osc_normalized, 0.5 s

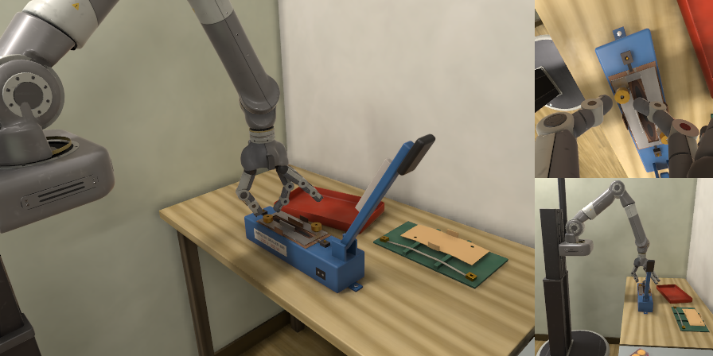R 529 -61 122, 0 0 -100, 89 -45 0, 29, tips 0 -29 175, 30 124 157, 0 24 177, -30 124 157. Base. Camera -112 -789 593, 61 69 -38, 72 -68 -8

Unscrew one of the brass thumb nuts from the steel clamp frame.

[-0.001, 0.009, -0.124, 0.000, 0.003, -0.072, 0.58, 0.000, -0.005, 0.007, 0.000, 0.009, -0.006, 0.000, 0.021, 0.007, 0.000, 0.007, -0.001, 0.000, 0.000, 0.000]
